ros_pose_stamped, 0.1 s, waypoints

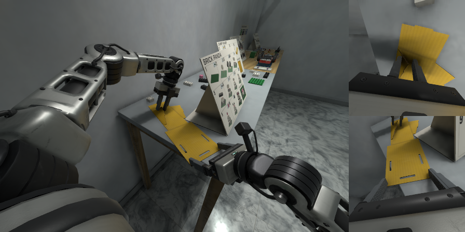R 374 125 18, 30 76 -57, 93 -36 0, 110. L 481 425 21, -35 14 -93, 87 -33 -37, 28. Base. Head 38 36. Camera 107 53 345, 64 50 -58, 61 -79 0
right_pose: {position: {x: 0.3738, y: 0.1250, z: 0.0178}, orientation: {x: -0.732, y: -0.501, z: -0.382, w: 0.261}}
right_gripper: {position: 0.1100}
left_pose: {position: {x: 0.4810, y: 0.4252, z: 0.0214}, orientation: {x: -0.809, y: -0.556, z: 0.106, w: 0.158}}
left_gripper: {position: 0.0280}
base: {forward: 0.0000, left: 0.0000, turn_left: 0.000}
head: {pan: 0.661, tilt: 0.620}

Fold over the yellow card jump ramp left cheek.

right_pose: {position: {x: 0.3752, y: 0.1248, z: 0.0111}, orientation: {x: -0.732, y: -0.508, z: -0.373, w: 0.258}}
left_pose: {position: {x: 0.4855, y: 0.4250, z: 0.0108}, orientation: {x: -0.817, y: -0.561, z: 0.077, w: 0.112}}
left_gripper: {position: 0.0297}
base: {forward: 0.0006, left: 0.0000, turn_left: 0.000}
head: {pan: 0.649, tilt: 0.618}
